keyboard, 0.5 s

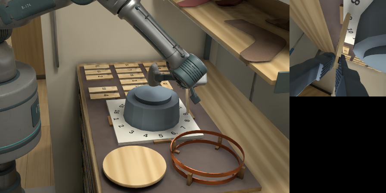R 167 548 1160, 9 55 83, -99 13 2, 8. Base. Camera 701, 2 46 89, 100 -5 0

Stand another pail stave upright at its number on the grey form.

> a6 f9 w3 i4 q13 j1 x8
